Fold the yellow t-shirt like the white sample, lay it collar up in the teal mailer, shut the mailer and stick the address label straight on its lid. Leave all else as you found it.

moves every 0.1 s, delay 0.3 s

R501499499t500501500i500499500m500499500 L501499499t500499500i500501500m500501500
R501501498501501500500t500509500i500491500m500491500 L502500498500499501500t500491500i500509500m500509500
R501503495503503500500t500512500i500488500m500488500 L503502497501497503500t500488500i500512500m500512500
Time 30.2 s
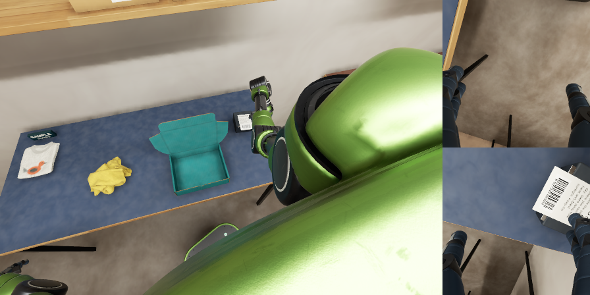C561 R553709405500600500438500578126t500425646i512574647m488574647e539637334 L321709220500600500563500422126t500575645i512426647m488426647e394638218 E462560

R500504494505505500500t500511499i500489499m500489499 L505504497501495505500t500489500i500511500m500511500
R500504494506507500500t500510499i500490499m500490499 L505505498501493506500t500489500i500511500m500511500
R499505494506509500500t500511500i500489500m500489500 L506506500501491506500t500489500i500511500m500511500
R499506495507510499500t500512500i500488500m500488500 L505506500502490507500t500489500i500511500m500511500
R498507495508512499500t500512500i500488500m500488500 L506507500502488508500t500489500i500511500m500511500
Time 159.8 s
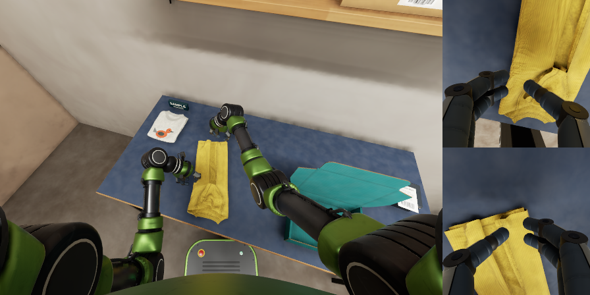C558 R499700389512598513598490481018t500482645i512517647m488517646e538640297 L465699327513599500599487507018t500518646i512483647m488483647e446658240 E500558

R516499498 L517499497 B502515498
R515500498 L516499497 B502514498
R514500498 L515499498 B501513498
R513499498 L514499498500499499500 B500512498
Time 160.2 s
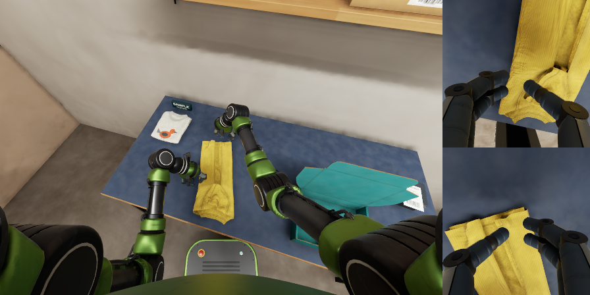C558 R505700389512598513598491481018t500482645i512517647m488517646e541641296 L471700327513599500599487508018t500518646i512483647m488483647e446658239 E500558

R512499498500499500500 L513499497 B501511498
R510498498 L511499497 B501510498
R508499499 L509500498 B500508499
R506499499 L507500499 B500506499
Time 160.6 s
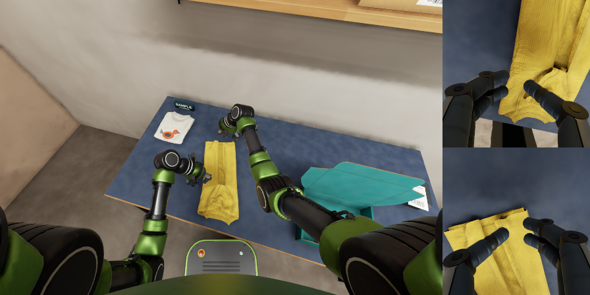C558 R509700389512598513598490482018t500482645i512517647m488517646e543642295 L476700326514599500599487509018t500518646i512483647m488483647e446658239 E500558

R505499499 B501504499
L504499499
R502500499
hold
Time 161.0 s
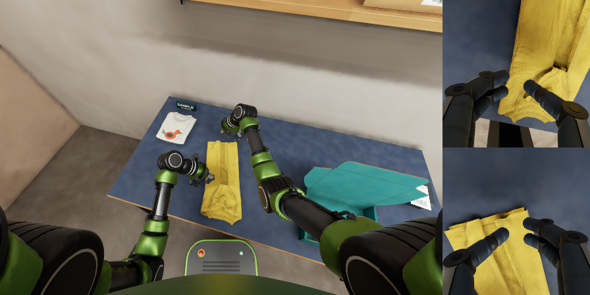C558 R512700389512598513598490483018t500482645i512517647m488517646e544643294 L479700326514599500599486509018t500518646i512483647m488483647e445658239 E500558

hold
hold
hold
hold
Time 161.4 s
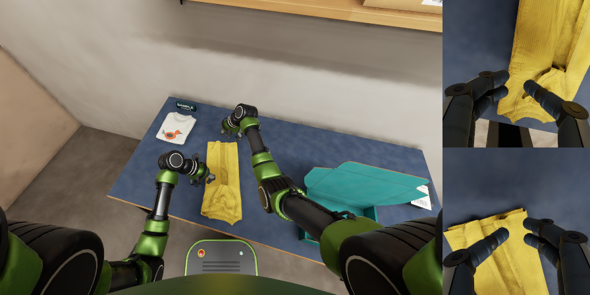C558 R512700389512598513598490483018t500482645i512517647m488517646e543643294 L480700326514599500599486509018t500518646i512483647m488483647e445658239 E500558

R501499499500502501500t500494500i500505500m500506500 L500499508500497501500t500504500i500496500m500496500
R502499500499505502500t500491500i500509500m500509500 L499498518500494502500t500509500i500491500m500491500
R503500500498509503500 L499497532499490503500
R504501501498512504500m500505500 L498498541499487503500
R504502501497514504500 L498497549499484504500
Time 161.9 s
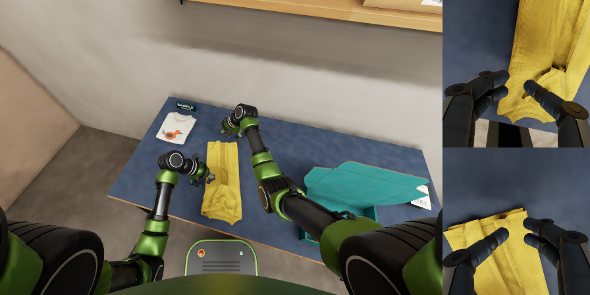C558 R512700389512599512598491482020t500481645i512518647m488518646e544643294 L480700326514599500599486510020t500519646i512482647m488482647e445658239 E500558

R504502500497516505500 L497498552500483505500
R504502500497517505500 L499498552500482505500
R504502500497518505500 L500498551500481505500
R503503501497518505500 L502498548499480505500
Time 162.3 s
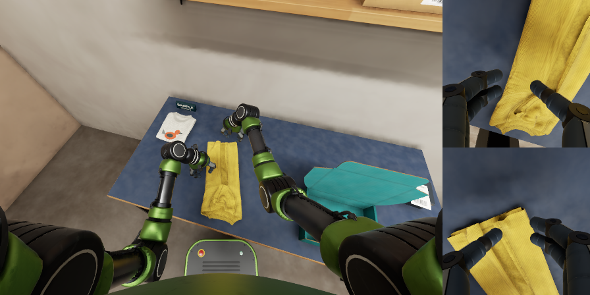C558 R513700389509599508595494470035t500473645i512526647m488526647e544643294 L478699340510599500596490524036t500527646i512474647m488474647e446658250 E500558

R502504501497518505500 L505498546499480505500
R501505501498518504500 L508500545500480504500
R501506500499518503500 L511502546501480503500
R500507500500517501500 L512507545501479501500
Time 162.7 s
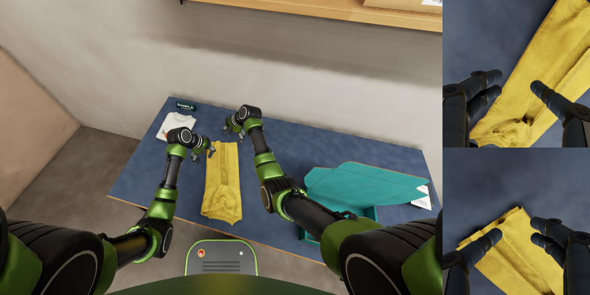C558 R514701389504600503587498450036t500473645i512526647m488526647e545643294 L478699359504600500589497546036t500527646i512474647m488474647e448655265 E500558

R499508501500517501500 L512512543501479500500
R498509501500517500500 L511517539501480500500
R497510501500516500500 L510519534501482500500
R497509501501514500500 L508517526501485500500
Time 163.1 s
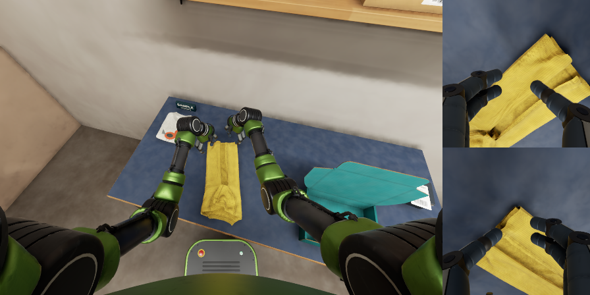C558 R515704390500600500574500432036t500473645i512526647m488526647e545644293 L481700375500600500574500567036t500527646i512474647m488474647e452650278 E500558

R497507501501510500500 L505514518501488500500
R498504499500506500500 L503508509
hold
R500499499 L500500500500499500500
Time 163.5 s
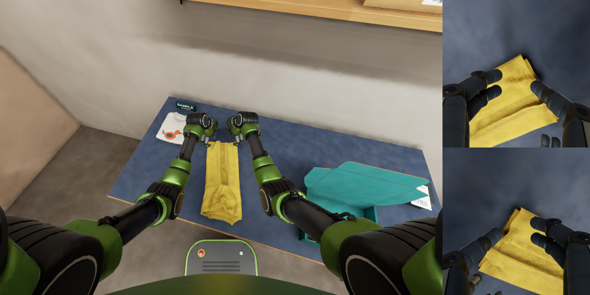C558 R514707390500600500559500419036t500473645i512526647m488526647e544644292 L484706388500600499557500582036t500527646i512474647m488474647e455645289 E500558

hold
L500499499
hold
hold
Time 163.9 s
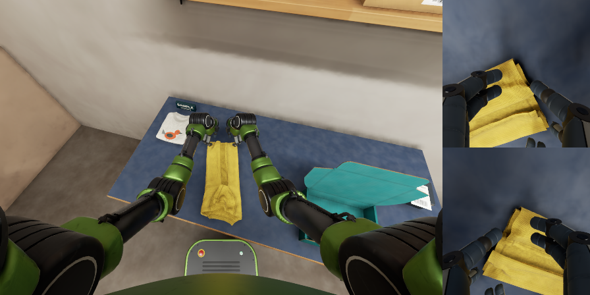C558 R513708391500600500554500416036t500473645i512526647m488526647e544644292 L485709391500600500552500585036t500527646i512474647m488474647e456643292 E500558

hold
R501498498 L500499498
hold
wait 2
R499505499t500497500i500503500m500503500 L501504499t500503500i500497500m500497500
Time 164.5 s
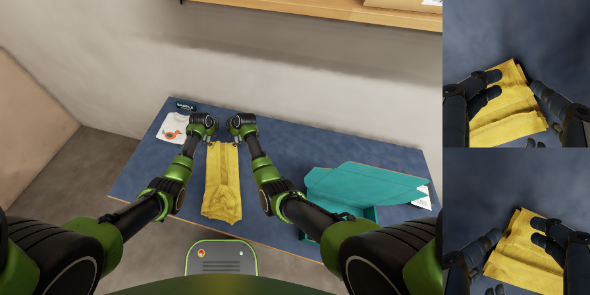C558 R513708391500600500554500416036t500473645i512526647m488526647e544644292 L485708391500600500552500586036t500527646i512474647m488474647e456643292 E500558

R499511499 L501509499
R498515499 L501515499
R499517499 L501517499
R499516499 L501517499
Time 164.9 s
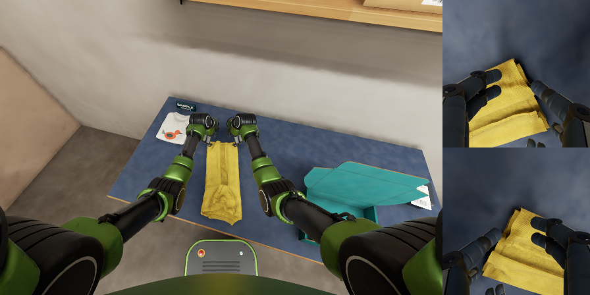C558 R513709391500600500554500416038t500472645i512527647m488527647e544644292 L485709391500600500552500586039t500529646i512473647m488473647e456643292 E500558

R499514498 L501514499
R499509498 L500509499
L500504499
hold
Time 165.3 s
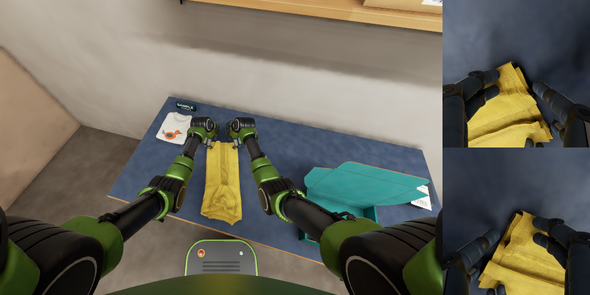C558 R513715390500600500554500416041t500470645i512529647m488529647e543643293 L485715391500600499552500586042t500530646i512471647m488471647e457642293 E500558

hold
hold
hold
Rt500504500i500495500m500496500 Lt500494500i500506500m500504501
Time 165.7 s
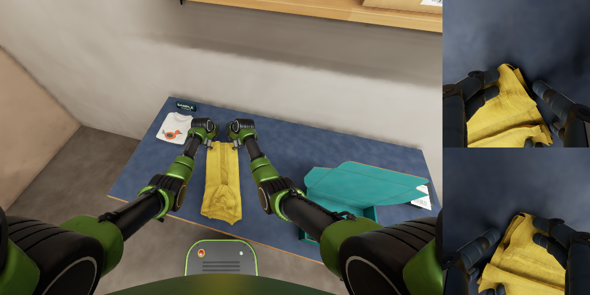C558 R513717391500600500555500416041t500470645i512529647m488528646e543643294 L485717391500600499552500585042t500530646i512471647m488471646e457642294 E500558

hold
Rt500504500i500495500m500496500 L500502499501500500500t500494499m500505500
Rt500504500i500495500m500496500 L500502499t500494500i500506500m500505500
Rt500504500i500495500m500496500 Lt500494500i500506500m500505500
Rt500504500i500495500m500496500 Lt500495500i500506499
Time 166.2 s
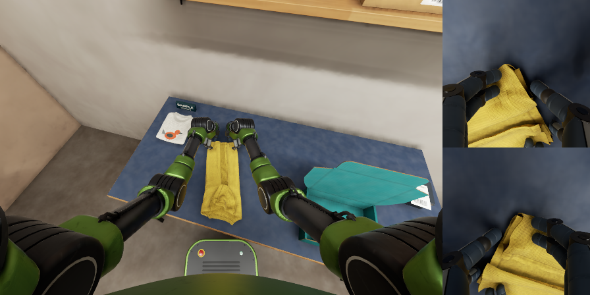C558 R513717391500600500555500416036t500473645i512526647m488527646e543643294 L485717391500600499552501585036t500526646i512474647m488472647e457642294 E500558

Rt500504501i500495500m500496501 Lt500494500i500506500m500504501
Rt500504500i500495500m500496501 Lt500495500i500506500m500504501
Rt500505500i500495500m500496501 Lt500495500i500506500m500504500
Rt500505500i500495500m500495500 Lt500494500i500507499m500505500
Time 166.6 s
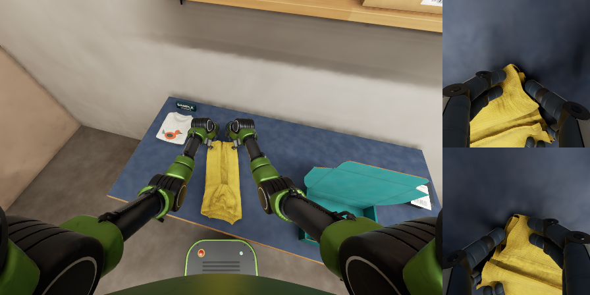C558 R513717391500600500554500416027t500478645i512522647m488523646e543643294 L485717391500600500552500585024t500519646i512480647m488476646e457642294 E500558

Rt500505500i500495500m500495500 Lt500494500i500507499m500505500
Rt500505500i500495500m500495500 Lt500494500i500506500
Rt500505500i500495500m500496500 Lt500494500i500505500m500504501
Rt500505500i500495500m500496500 Lt500494500i500506500m500504501
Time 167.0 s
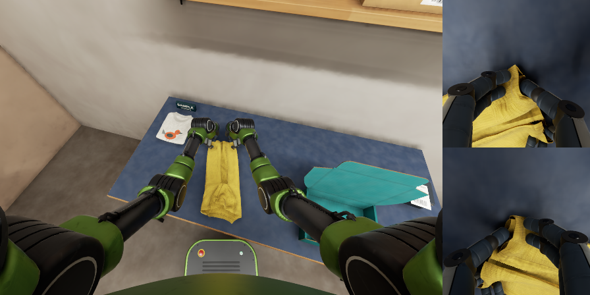C558 R513717391500600500554500416017t500483645i512517647m488518647e543643294 L485717392500600500552500585013t500513646i512486647m488480646e457642294 E500558

Rt500505500i500494500m500496500 Lt500494499i500506499m500504500
Rt500506500i500494500m500496501 Lt500494499i500507499m500505500
Rt500506500i500494500m500496501 Lt500497499i500508499m500505500
Rt500506499i500494499m500495500 Lt500498499i500503499m500502500
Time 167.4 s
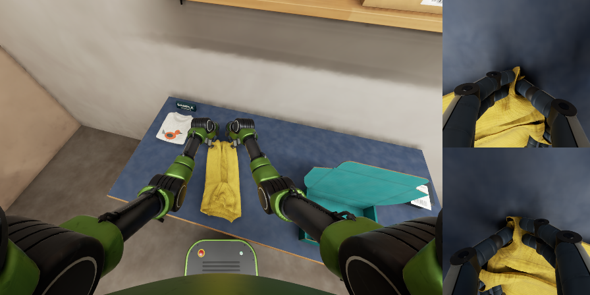C558 R513717391500600500554500416007t500489646i512512647m488513646e543643294 L485717392500600500552500585002t500507646i512491647m488484647e457642294 E500558

Rt500505499i500493499m500493499 Lt500490495i500508496m500505498
Rt500506497i500494498m500496498 Lt500484492i500513494m500510496
Rt500513494i500490495m500491496 Lt500480490i500516493m500513495
Rt500519490i500485493m500487494 Li500516493m500511496
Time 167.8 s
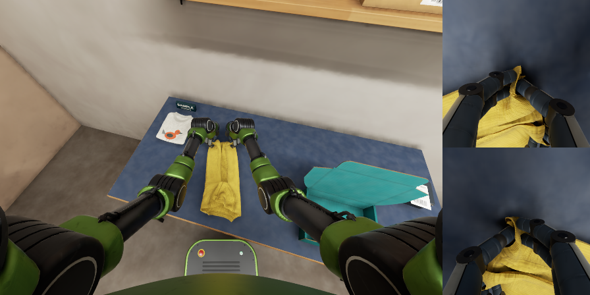C558 R513716391500600500554500416000t500492647i512508648m488511647e543643294 L485716392500600500552500585000t500507647i512492648m488486647e457642294 E500558

Rt500520490i500484493m500485494
Ri500484493
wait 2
R501497497 L499497497
R501492495 L499491495
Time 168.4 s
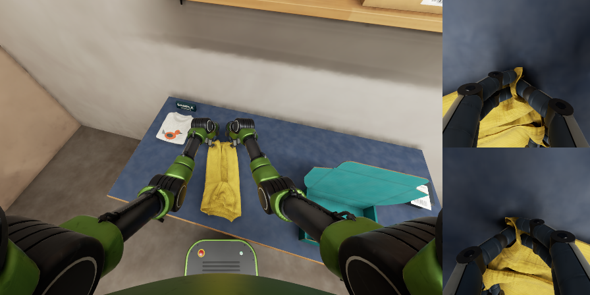C558 R513717391500600500554500416000t500493646i512508648m488510647e543643294 L485717392500600500552500585000t500504646i512492648m488490645e457642294 E500558

R502484492500499500500m500486494 L498484492500501500500
R503478489 L497477488
R503474485501498500500 L496474485500502500500
R503473482 L496473483501502500500
R502474480502498500500 L497474482501502500500
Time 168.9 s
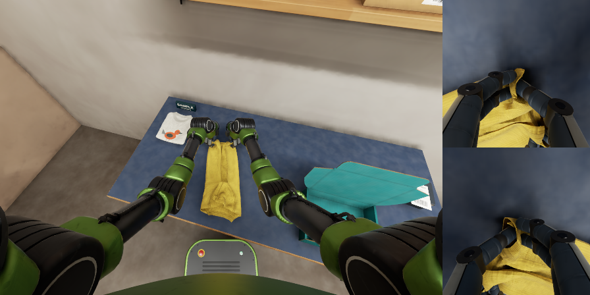C559 R513714389500600500555500416000t500493646i512508648m488510647e544644291 L485714390500600500552500585000t500504646i512492648m488491645e457643291 E500558

R502475479502498499500 L498476480502502500500
R501477478502498499500 L499477478502502500500
R500478477502498500500 L499478477502502500500
R500479475502498500500 L499479477502502500500
